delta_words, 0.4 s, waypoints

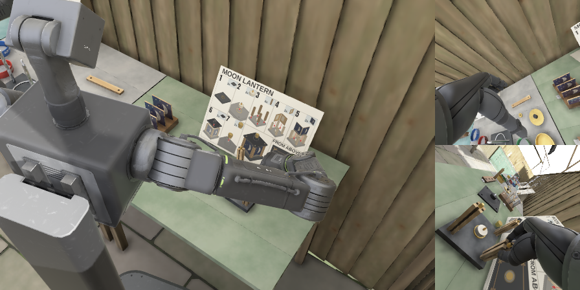R 178 1092 810, -2 97 26, -78 -17 60, 7, tips 13 26 104, 13 52 105, 5 38 53, -9 35 47, -18 35 43. L -462 744 1103, 0 100 0, -35 0 -94, 81, tips 13 10 103, 18 -89 104, 3 -90 105, -11 -90 102, -24 -88 86. Base. Camera 2020, 1 76 65, 100 -1 0

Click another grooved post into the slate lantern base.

R left 1 down 2 away 13 tipnear 8 tipright 1 close 7t502514496i502487496m500500500r500500500l500500500 L right 0 tipaway 0 B500500500
